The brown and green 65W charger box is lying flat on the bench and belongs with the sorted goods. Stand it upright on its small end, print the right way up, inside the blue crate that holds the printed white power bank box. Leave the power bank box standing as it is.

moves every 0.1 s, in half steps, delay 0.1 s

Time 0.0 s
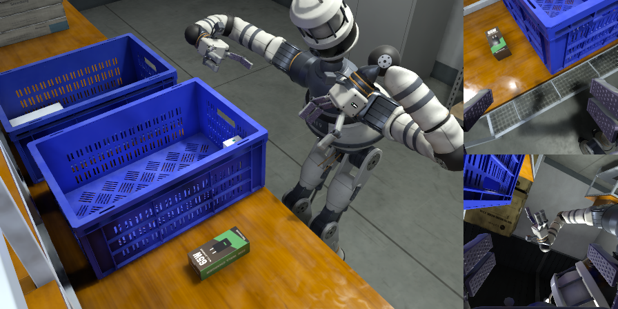C542 R498662528558506419574538555120e491677634 L544663448434573483487512598120e624665430

hold
R495492494502500504500 L492506487499496504500
R486478482507502510500 L478514466499492512470
R476462469514504518500 L463526439500486517500
R470452460519506522500e478444446 L452532424499484522500
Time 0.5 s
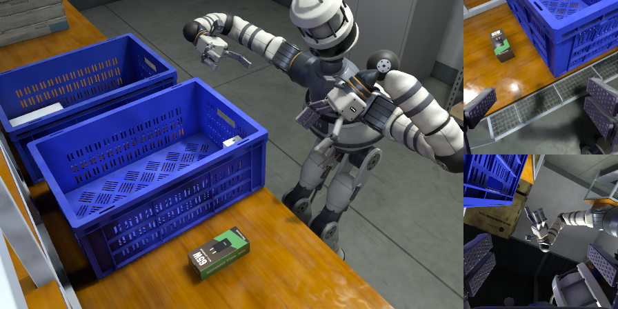C542 R496658525557513419572540556120e489672631 L540666442431569479482511598093e626668429

R465444453521506526500e479436434 L445538413499480524500
R460438447521508528500e482430421 L438540410498478526500
R455438443520510530500e490426414 L429544411502476521500
R451438438520512530500 L421546415506476515500
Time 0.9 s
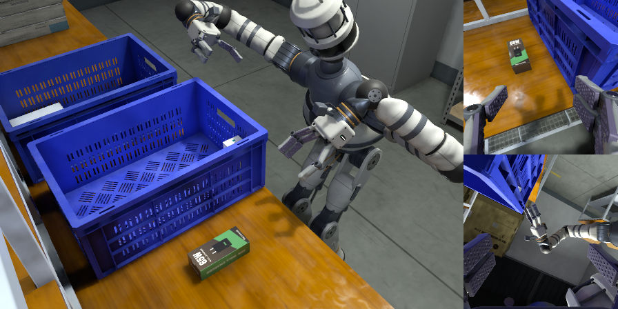C542 R490649517551531420567544560120e486662620 L530672428425560471469508595090e627674428

R448440436517514530500 L415548423508478509500
R444442432516516532500 L414548425506478505500
R443452432513518530500 L419546431505478504500
R445464436506518525500 L425542436503480502500
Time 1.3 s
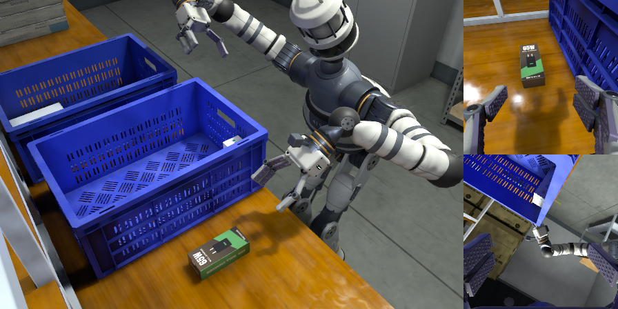C542 R480638505537550421562550560120e487648601 L515681413428558463456502590090e619675426

R449478444500518520500 L435536446502482501500
R455492453494516515500 L447530455500486503500
R470500467492512511500 L465518471499490502500
R485502484494508505500 L482510484
